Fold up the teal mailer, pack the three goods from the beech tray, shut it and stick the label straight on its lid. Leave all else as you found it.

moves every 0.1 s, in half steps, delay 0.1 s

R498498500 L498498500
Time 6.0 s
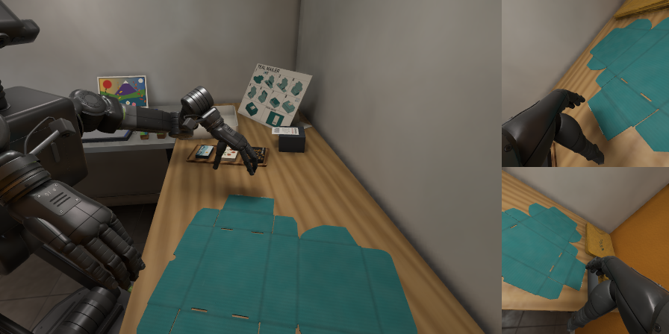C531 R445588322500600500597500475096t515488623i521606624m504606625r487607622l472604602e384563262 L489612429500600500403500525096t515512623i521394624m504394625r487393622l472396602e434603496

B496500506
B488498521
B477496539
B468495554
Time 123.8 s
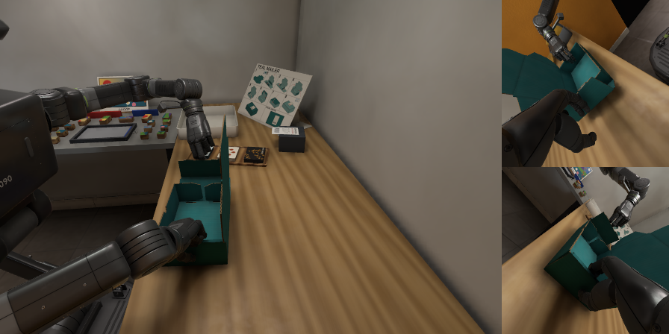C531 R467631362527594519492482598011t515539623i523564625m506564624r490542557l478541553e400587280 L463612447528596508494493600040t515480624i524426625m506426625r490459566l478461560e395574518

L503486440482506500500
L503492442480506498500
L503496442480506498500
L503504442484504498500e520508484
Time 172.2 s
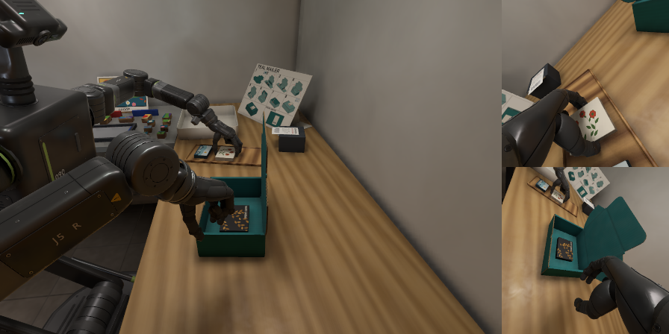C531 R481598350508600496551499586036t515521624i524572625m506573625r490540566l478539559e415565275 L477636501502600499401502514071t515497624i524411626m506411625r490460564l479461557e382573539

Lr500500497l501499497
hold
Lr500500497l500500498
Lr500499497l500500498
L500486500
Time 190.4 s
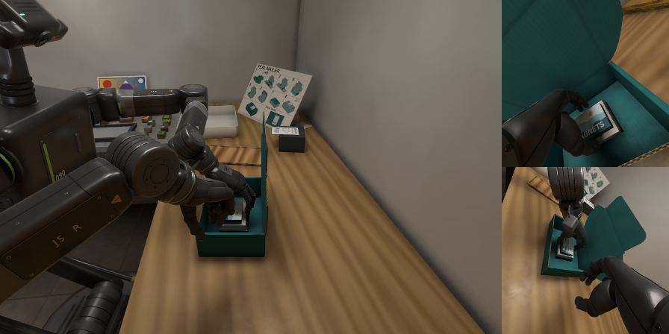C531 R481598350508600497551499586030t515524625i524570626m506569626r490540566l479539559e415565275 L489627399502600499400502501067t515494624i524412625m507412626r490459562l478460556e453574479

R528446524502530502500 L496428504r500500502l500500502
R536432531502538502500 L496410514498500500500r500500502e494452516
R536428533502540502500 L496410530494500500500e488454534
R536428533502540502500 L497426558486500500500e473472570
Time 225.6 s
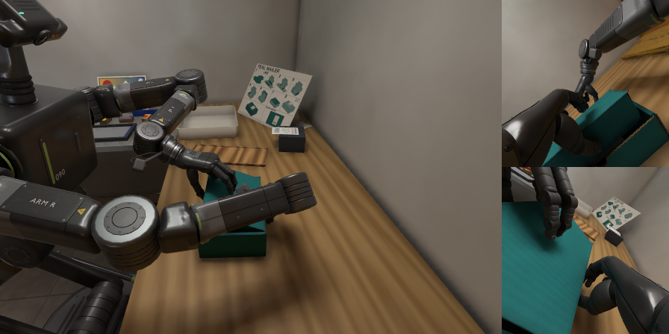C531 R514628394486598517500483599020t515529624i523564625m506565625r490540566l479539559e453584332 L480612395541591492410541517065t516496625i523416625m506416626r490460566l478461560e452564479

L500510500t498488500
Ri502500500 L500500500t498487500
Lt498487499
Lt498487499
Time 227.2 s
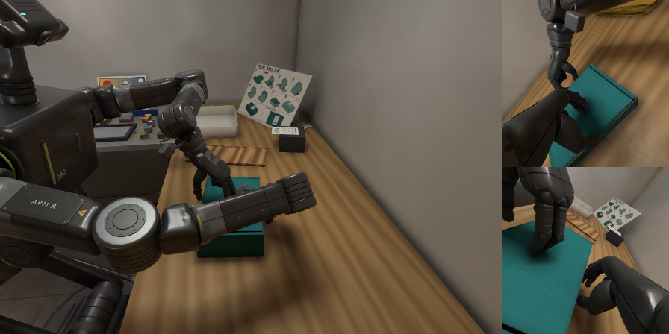C531 R513629394486598517500483599020t515529624i524564625m506565625r490540566l479539559e453585331 L475617395481598504404480518052t514485624i524417625m506419625r490460566l478461560e453562477

Lt501506500
hold
Li500501500
R498494498t500496500i500504500m500503500 L498496500t500496500i500504500m500502500
R500476486498502498500t500491500i500509500m500509500 L498472502t500494500i500506500m500505500
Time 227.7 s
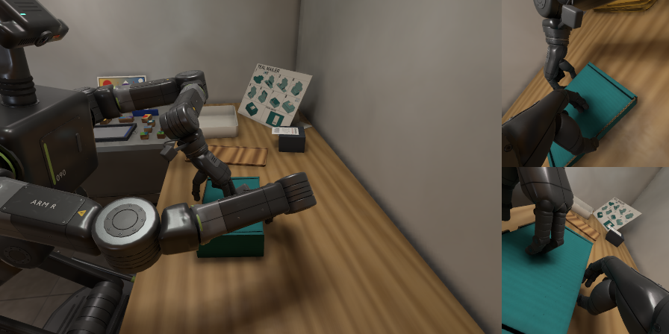C531 R513628394486598517500483599020t515529624i524565625m506565625r490540566l479539559e453585331 L475617395480598504404480518059t515490624i524417625m506416625r490460566l478461560e453562477

R502454474496506498500t500486500i500514500m500514500 L498444506
R499442462492508496500 L500424526498500494500t500496500i500505500m500505500
R491440456488510496500t500493500 L501424550498500486500t500496500m500504500
R479446448482510496500 L505438582496498478500t500496500m500504500
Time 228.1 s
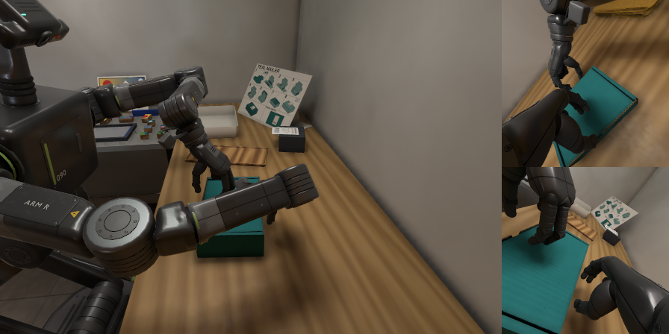C531 R514620388489598513503487599047t515516624i524578625m506578625r490540566l479539559e452580323 L475606398482598503403482518046t515484624i524424625m506422625r490460566l478461560e451556482

R467450444478512496500e481458434 L507450602494498472500t500496500i500502500m500502500e454484603
R461454441474512496500 L506458612494498470500t500499500i500501500e438490615
R457454441474514496500 L506458612494498470500t500496499i500502500m500502500
R457456439474514498500 L506460612496498472500t500501500i500499500m500501500
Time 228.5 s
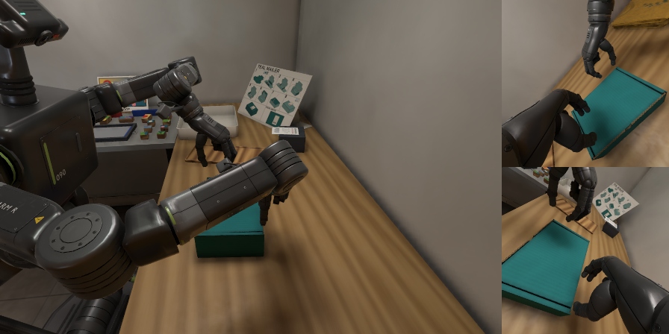C531 R508610376493600498511502599050t515514624i524579625m506579625r490540566l479539559e447571309 L477597418501600500401501517040t515481624i524426625m506425625r490460566l478461560e439554504

R459456439474514498500 L506462604496498472500t500501500i500499500
R459456439474512496500 L503476568498500482500
R459452443476512496500 L500490528
R473432460484508498500e482454482
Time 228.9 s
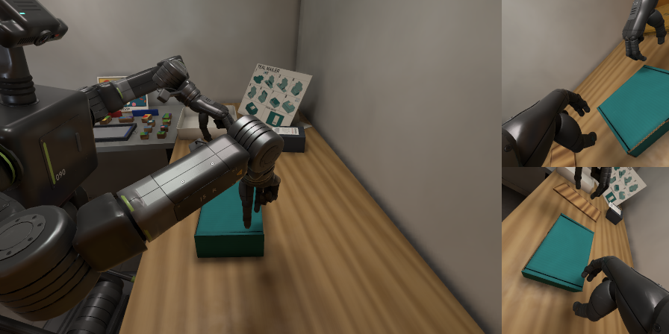C531 R499602363495598481521519596050t515514624i524579625m506579625r490540566l479539559e441564299 L479591435517599497403517516040t515481624i524426625m506426625r490460566l478461560e428557517

R488418480e496452504
R496436496498500500500
hold
hold
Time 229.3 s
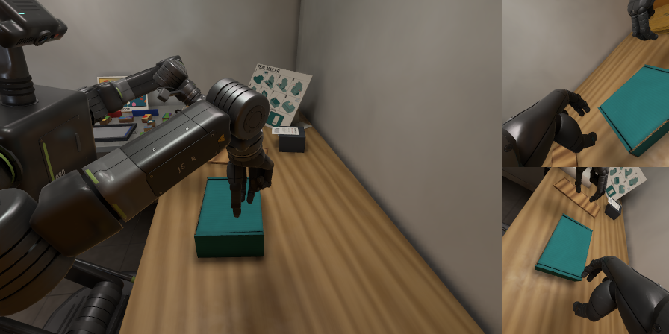C531 R497590359495597476524524594050t515514624i524579625m506579625r490540566l479539559e440557300 L479591435517599497403517516040t515481624i524426625m506426625r490460566l478461560e428557517

hold
hold
R498498500
hold
L498498498
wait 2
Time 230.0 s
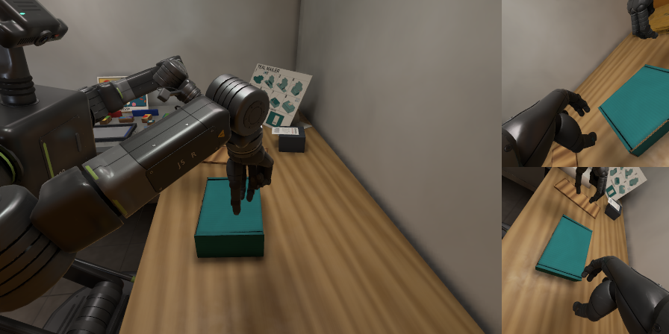C531 R497590359495597476524524594050t515514624i524579625m506579625r490540566l479539559e440557300 L479591435517599497403517516040t515481624i524426625m506426625r490460566l478461560e428557517

L498498498
hold
hold
B496502501
B487510502
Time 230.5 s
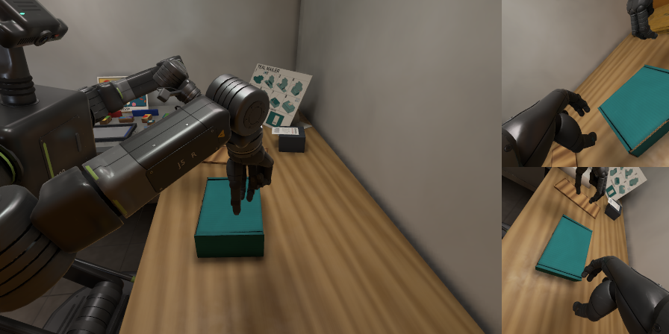C531 R497590359494597476524524594050t515514624i524579625m506579625r490540566l479539559e439557300 L479591435516599498403517516040t515481624i524426625m506426625r490460566l478461560e428557517

B474519503
L490494508498500498500 B463527505
B457531506
B459530506
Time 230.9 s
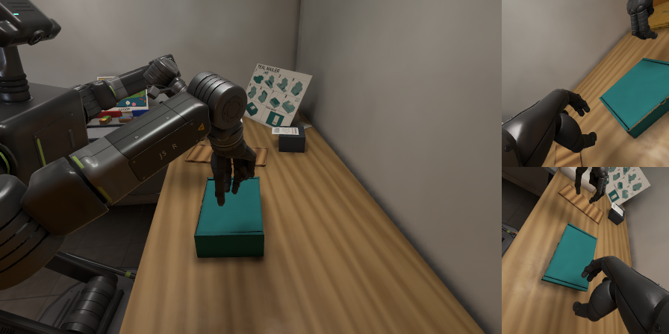C531 R483589371495597476522524594050t515514624i524579625m506579625r490540566l479539559e427557310 L465590446517598497403517514040t515481624i524426625m506426625r490460566l478461560e412557528

B467524504
B482513502
hold
hold
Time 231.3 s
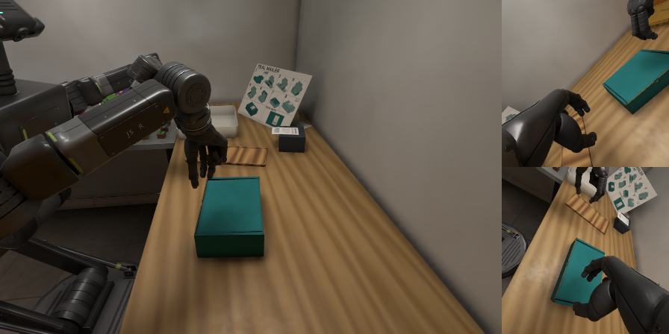C531 R474589379496597476522524594050t515514624i524579625m506579625r490540566l479539559e419558318 L455590455517598497403518514040t515481624i524426625m506426625r490460566l478461560e403557535

hold
hold
hold
hold
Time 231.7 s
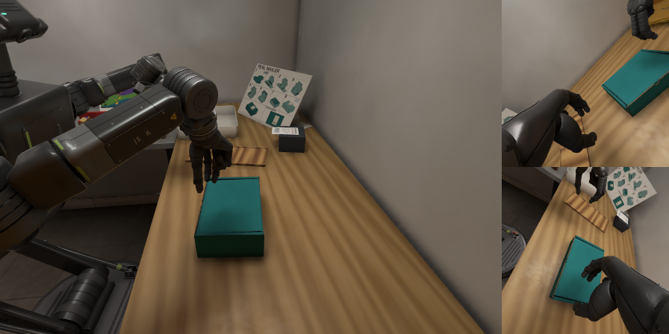C531 R475590378495597476522524595050t515514624i524579625m506579625r490540566l479539559e419557318 L456591453517599497402517514040t515481624i524426625m506426625r490460566l478461560e403557535

hold
hold
hold
hold
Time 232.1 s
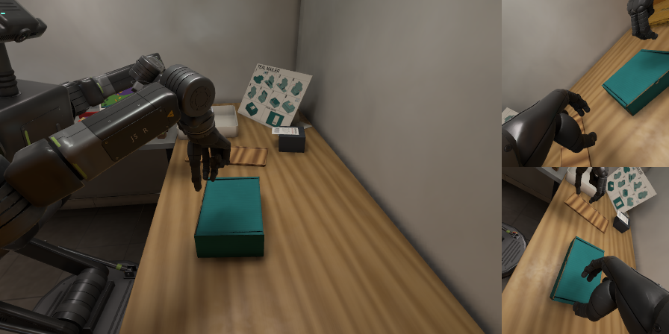C531 R476590378495597476522524595050t515514624i524579625m506579625r490540566l479539559e419557318 L456591454517599497402517514040t515481624i524426625m506426625r490460566l478461560e403557535

R519506481t500497500i500503500m500503500 L498468502t500497500i500502500m500502500
R541516461500502500500t500495500i500505500m500505500 L502444508500500498500t500495500i500504500m500504500
R554524450 L523450533500500494500i500504500
R554524452 L542480562498498492500t500498500i500501500m500501500
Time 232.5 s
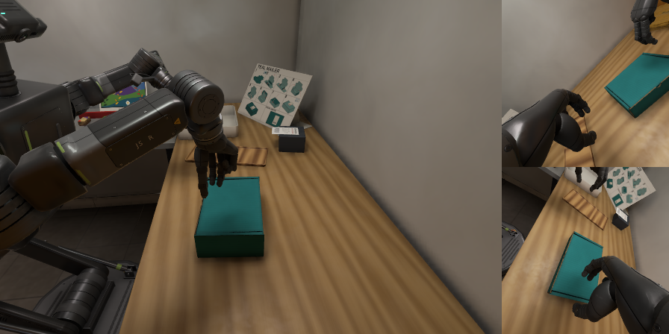C531 R482593372495597477523524594058t515511624i524583625m506583625r490540566l479539559e421559319 L458583456519598498403519514033t515477624i524429625m506429625r490460566l478461560e402555536

R554522454 L555508582498498490500t500492498i500503499m500503499r500500498l501500498
R554520454500502500500 L559518590498498486500t500499500i500501500m500501500r499500500l501500500
R554520452 L561524590498498486500t501493499i500504500m500503500r500500499l500500499e451530536
R550520454 L561524590498498486500t500503501i500500501m500500501r500500501l500500501
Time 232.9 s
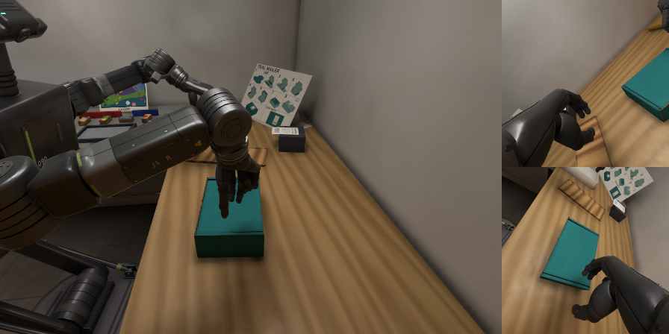C531 R494597363494597477523524594059t515510624i524584625m506584625r490540566l479539559e424561324 L470586473526596497404526512027t515473624i524431625m506431625r490460565l479461559e392562544

R531514471 L561522588498498486500t500498500i500501500m500501500
L561524588498498486500t500504501i500499500m500499500
R498498498 L559524588498498486500
L559524588498496486500
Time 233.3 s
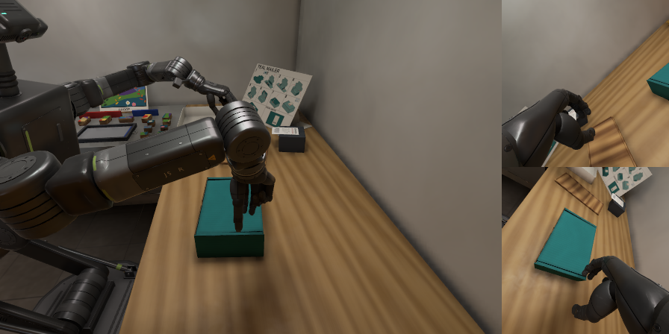C531 R498600359494597477523524594059t515510624i524584625m506584625r490540566l479539559e426562328 L484592491535594496407535511028t515474624i524431625m506431625r490460566l479461559e385567548

L559522586498496486500
L561524588498498486500e496510502
L561524588500498486500
L561522588500498486500
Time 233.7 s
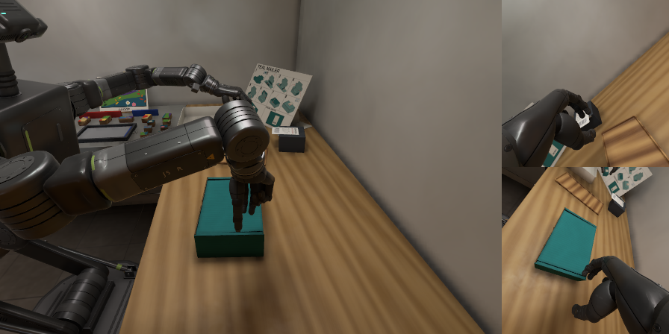C531 R498599359494597477523524594059t515510624i524584625m506584625r490540566l479539559e425562328 L496597509543590496410543509029t515475625i524431625m506431625r490460566l479461559e383569549

L561524586498498486500
L561528584499498484500
L556542570499498480500
L548556550499498476500
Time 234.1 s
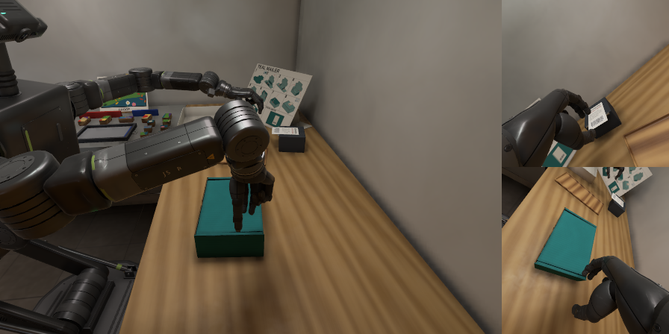C531 R498599359494597477523524594059t515510624i524584625m506584625r490540566l479539559e425562328 L509603526553585495415553507029t515475625i524431625m506431625r490460566l479461559e387573547

L539568525499498474500
L532570507497498472500
L518554497499500480500
R498498498 L504526500
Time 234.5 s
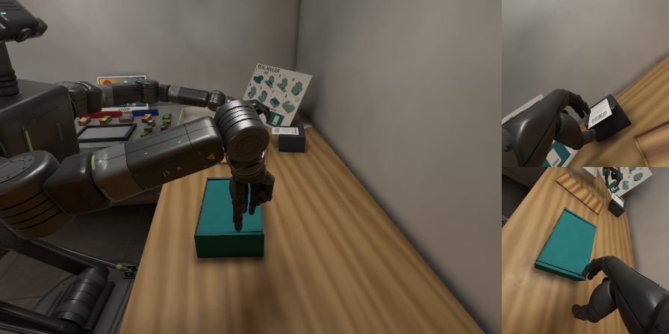C531 R498600359494597477523524594059t515510624i524584625m506584625r490540566l479539559e425562327 L516617529566575495425566506030t515475625i524431625m506431625r490460566l479461559e390587544

L500498500500500496500
hold
hold
hold
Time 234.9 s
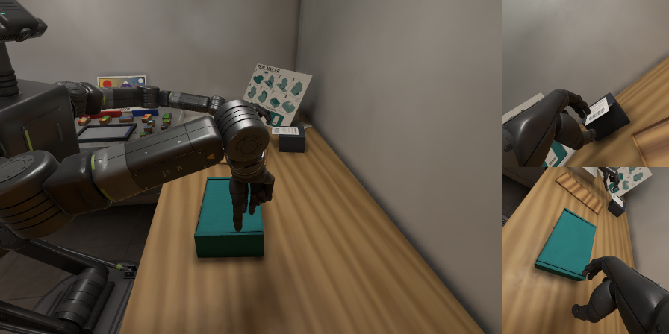C531 R498599359494597477523524594059t515510624i524584625m506584625r490540566l479539559e425562328 L517617529567574494426567506030t515475625i524431625m506431625r490460566l479461559e390589543

L498496498
R498498498 L498494496
R500498498
hold
hold
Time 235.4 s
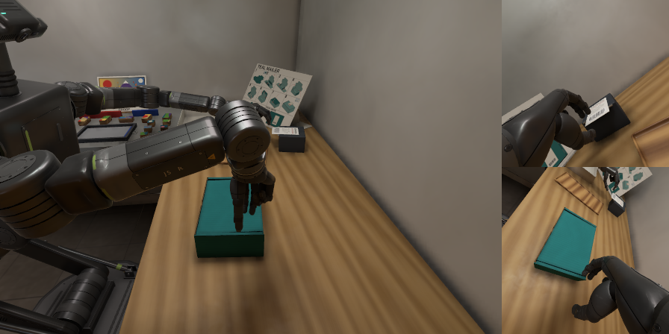C531 R498599359494597477523524594059t515510624i524584625m506584625r490540566l479539559e426562328 L517617529567574494426567506030t515475625i524431625m506431625r490460566l479461559e390589543

hold
L510506488
L525516481
L533516481
L530506489
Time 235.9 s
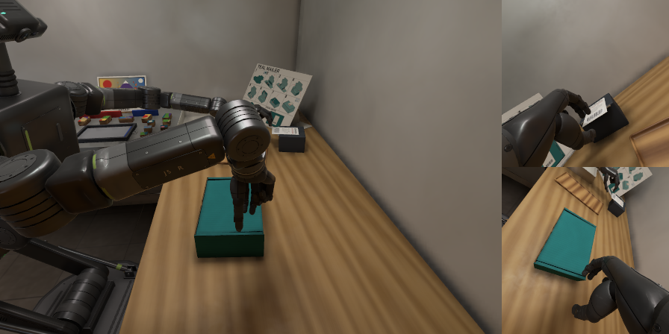C531 R498599359494597477523524594059t515510624i524584625m506584625r490540566l479539559e426562328 L520619527567574494426567506030t515475625i524431625m506431625r490460566l479461559e394590540

L528500493500500500500
L524500495
R496498498 L514496496
hold
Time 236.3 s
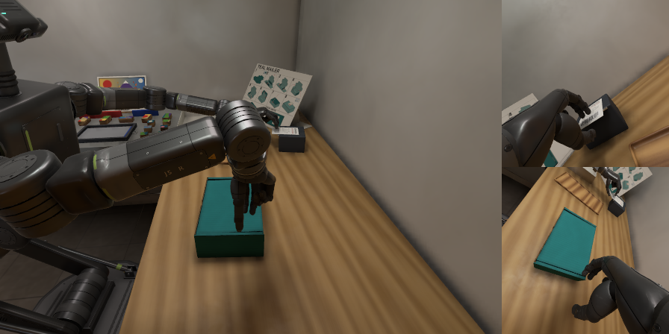C531 R498599359494597477523524594059t515510624i524584625m506584625r490540566l479539559e426562328 L526620526567574494426567506030t515475625i524431625m506431625r490460566l479461559e400588537

hold
hold
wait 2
Lt500494500i500504500m500504500
hold
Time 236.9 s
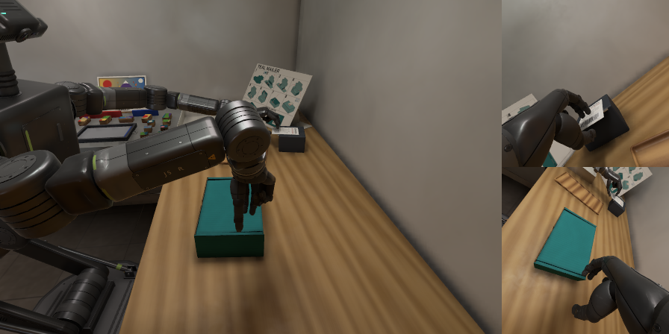C531 R498600359494597477523524594059t515510624i524584625m506584625r490540566l479539559e426562328 L526620526567574494426567506028t515474625i524432625m506431625r490460566l479461559e400588537

Li500504500m500504500
Lt500495500i500505500m500504500
Lt500496500m500504500
Lt500496500i500505500m500504500
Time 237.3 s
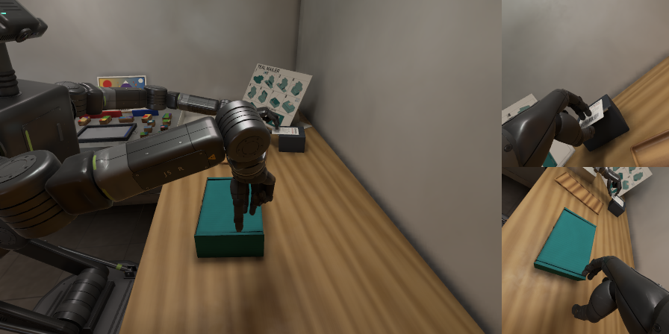C531 R498600359494597477523524594059t515510624i524584625m506584625r490540566l479539559e426562328 L526620526567574494426567506015t516467625i524438625m506437625r490460566l479461559e400588537

Lt499495500i500505500m500504500
Lt499495500i500505500m500504500
Lt500495500i500505500m500504500
Lt500495500i500505500m500504500
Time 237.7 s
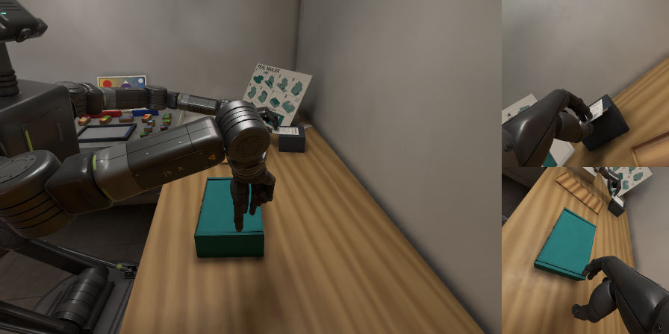C531 R498600359494597477523524594059t515510624i524584625m506584625r490540566l479539559e426562328 L526620526567574494426567506005t515463625i524443626m506442625r490460566l479461559e400588537

Lt500498500i500501500m500504501
Lt500500499i500500499m500505500
Lt501487496i499506498m500504498r500500499l500500499
Lt502476491i498511496m499508495r500500497l500500498
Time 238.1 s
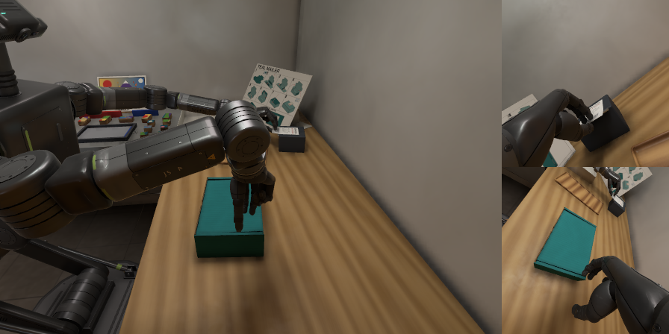C531 R498599359494597477523524594059t515510624i524584625m506584625r490540566l479539559e426562328 L526620526567574494426567506003t515463625i524445625m506444626r490460566l479461559e399588537

L498500498t504468486i497514494m499512492l501500497
Lt503472487i496514494m499514492r500500497
Lt503475488i496515493r500500497l501499497
Li497516493r500500497
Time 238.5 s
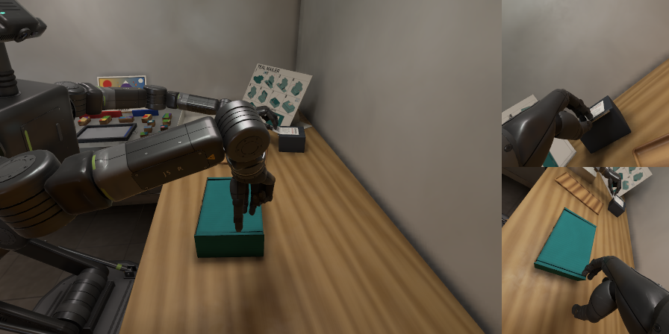C531 R498600359494597477523524594059t515510624i524584625m506584625r490540566l479539559e426562328 L526619526567574494427568506000t515456623i522445625m506444625r490460562l479461556e400588537

Lr500500497l500500498
Lr500500497l500500498
L496498498
L492478496r500499497l500499498
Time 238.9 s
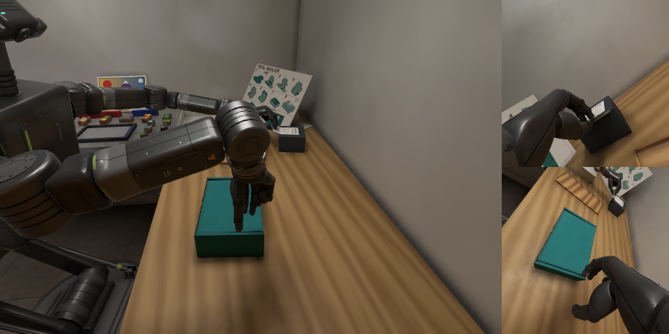C531 R498600359494597477523524594059t515510624i524584625m506584625r490540566l479539559e426562328 L526619526567574494427568506000t516457624i526446625m507444625r490460559l479460553e400588537

L488450496
L484420497
L482402497i494513494m499510495r499499499l500499499
L484402495e494414512
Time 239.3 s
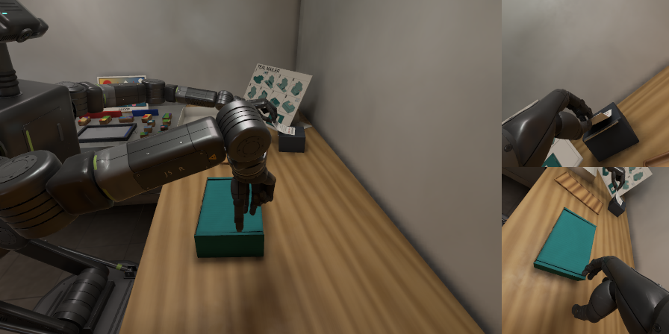C531 R498599359494597477523524594059t515510624i524584625m506584625r490540566l479539559e426562328 L524606526567574494426567506000t515456623i526448625m506445624r490459557l479459552e397578540

L485406481e490430510
L479414461t504477489r500498499e490454508
L472440433
L469460409500498500500
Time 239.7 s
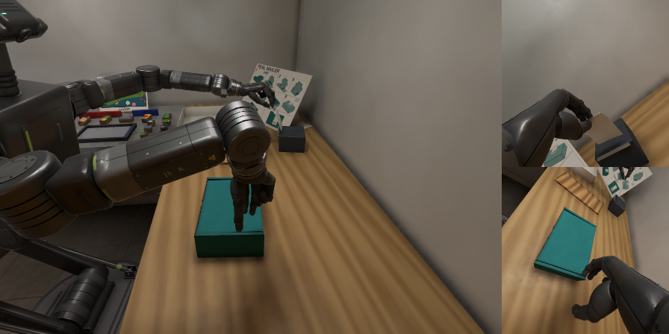C531 R498599359494597477523524594059t515510624i524584625m506584625r490540566l479539559e426561328 L521589519567574494426567506000t515456623i524447625m506445624r490457556l478459551e394569543

L468490395
L470498389500498500500
L470502389500498500500i496515493
L468502387500498500500e531514479
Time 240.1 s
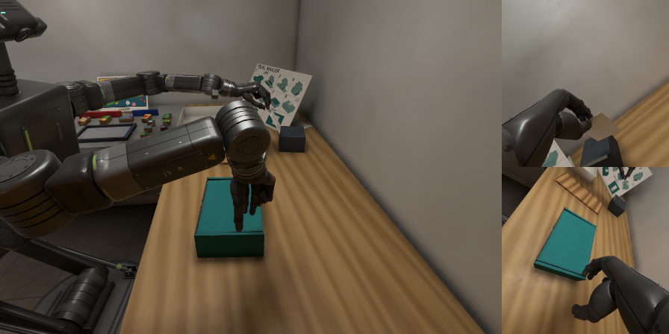C531 R498600359494597477523524594059t515510624i524584625m506584625r490540566l479539559e426562328 L515589499566575496426567505000t514456623i523447625m506445624r490457556l478459551e396575541

L468502389500498500500e535510475
L468502389500498500500e539510469
L470502391500498500500e543512464
L468504389500498500500e548510458
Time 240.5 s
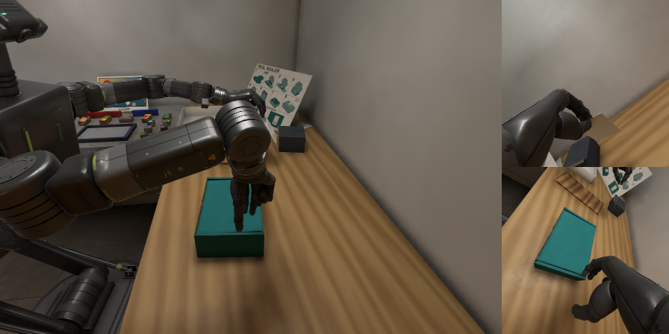C531 R498599359494597477523524594059t515510624i524584625m506584625r490540566l479539559e426562328 L509589476567574497426567503000t514456623i522447625m506445624r490457556l478459551e403577536

L468504391e552512450
L468504391502498500500e554510442
L468502389e554510436
L468504389500498500500e555508428
